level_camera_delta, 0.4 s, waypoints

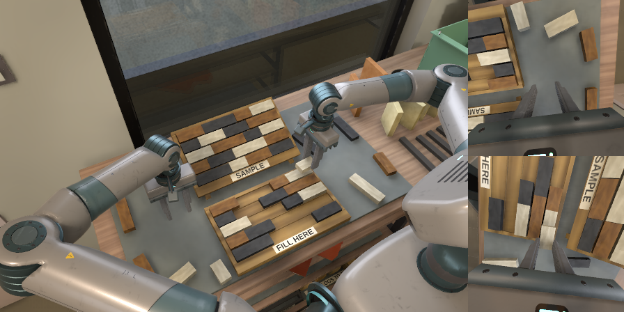R 230 868 704, 0 100 0, -50 0 86, 33. L -179 864 519, 1 100 0, -90 1 -44, 48. Base. Camera 957, -2 77 64, 100 2 0

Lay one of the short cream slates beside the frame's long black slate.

R430504333500504500467 L366512522501501501500 B500500500
